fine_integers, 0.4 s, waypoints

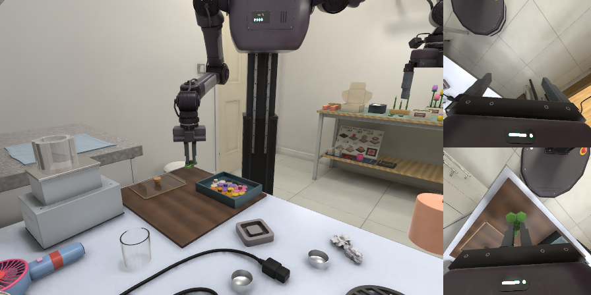R 267 -274 67, 0 0 -100, -13 99 0, 11. L 361 423 305, 0 0 -100, 0 100 0, 110. Base. Camera 1109 -116 370, -96 -5 -29, -5 100 0
26723,-27375,6678,-2105,31322,48,1135,36060,42302,30485,-1,-31392,32,11000,0,0,0

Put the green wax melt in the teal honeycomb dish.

30527,-21431,7565,-9610,29925,-30,0,36083,42276,30497,2,-31405,19,11000,-1,19,4
